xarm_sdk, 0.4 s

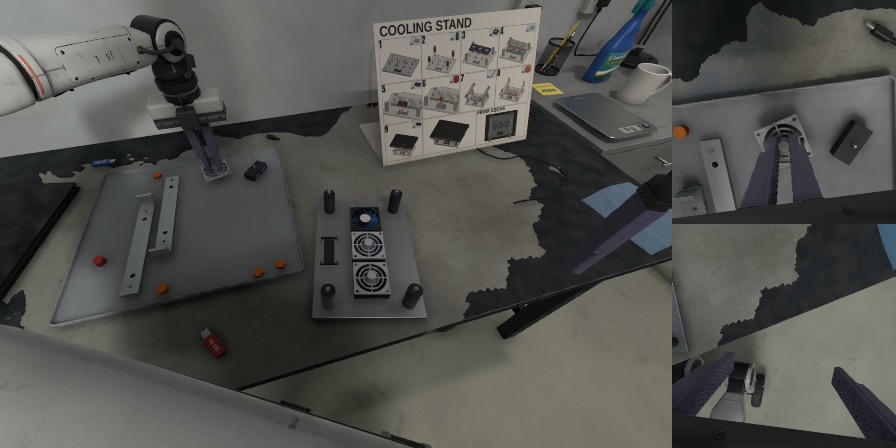R 392 -295 168, 0 0 -100, 0 -100 0, 128. L 572 425 37, 1 0 -100, 49 -87 0, 13. Base. Head 15 52. Camera 143 19 468, 60 16 -78, 25 -97 0
right.set_servo_cartesian([392.1, -294.8, 167.6, -180.0, 0.0, 0.0])
right.set_gripper_position(850)
left.set_servo_cartesian([572.1, 425.4, 37.0, 180.0, -0.4, 29.6])
left.set_gripper_position(89)
base.move(0.0, 0.0, 0.0)
head.move(14.5, 51.6)

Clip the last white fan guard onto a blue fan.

right.set_servo_cartesian([392.0, -294.9, 167.6, -180.0, 0.0, 0.0])
left.set_servo_cartesian([563.6, 378.6, 101.9, 180.0, -0.1, 24.5])
left.set_gripper_position(0)
base.move(-0.2, 0.0, 0.0)
head.move(14.4, 51.6)
